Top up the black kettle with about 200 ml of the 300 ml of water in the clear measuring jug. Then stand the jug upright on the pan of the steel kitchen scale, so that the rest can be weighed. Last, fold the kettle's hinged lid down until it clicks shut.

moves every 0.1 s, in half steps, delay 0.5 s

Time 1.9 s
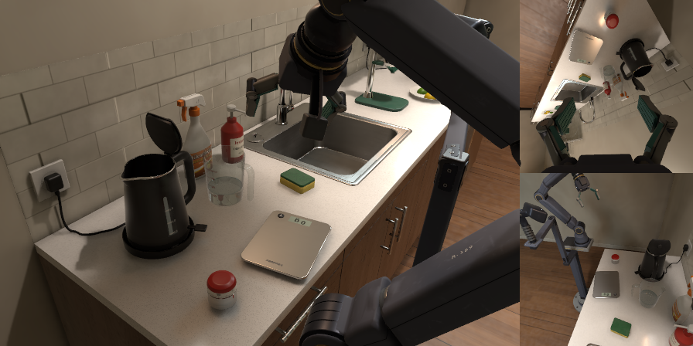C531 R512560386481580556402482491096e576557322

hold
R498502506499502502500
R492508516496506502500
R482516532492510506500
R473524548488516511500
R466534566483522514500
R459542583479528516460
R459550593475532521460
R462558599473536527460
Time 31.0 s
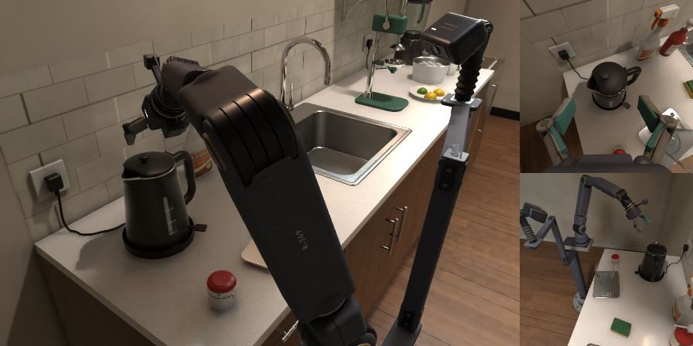C531 R450591437461570559584500554096e500544334

hold
hold
hold
hold
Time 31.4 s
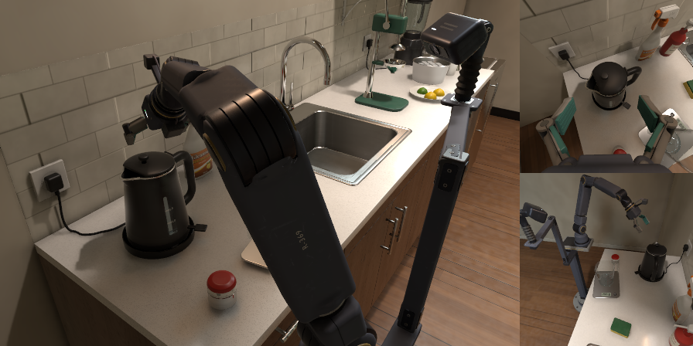C531 R450591437461570559584500554096e500544334

hold
hold
hold
hold
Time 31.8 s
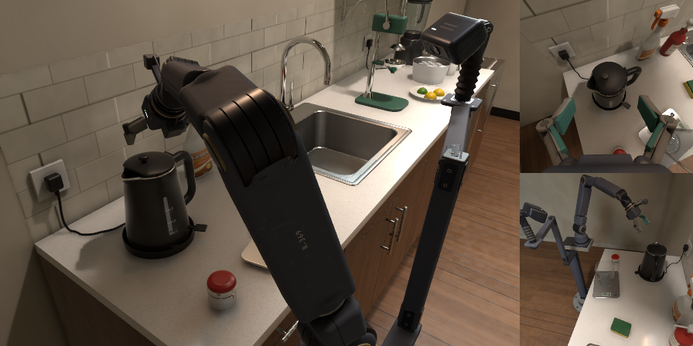C531 R450591437461570559584500554096e500544334

hold
hold
hold
hold
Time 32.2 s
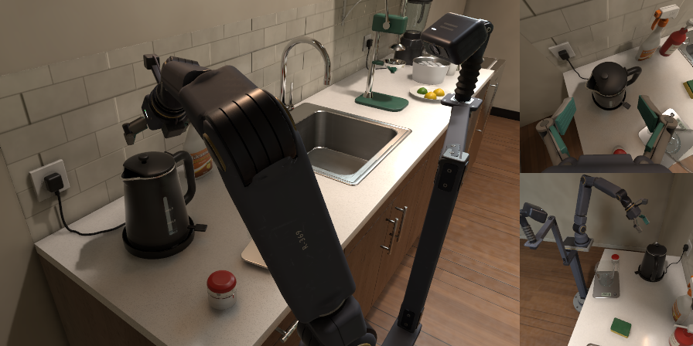C531 R450591437461570559584500554096e500544334

done
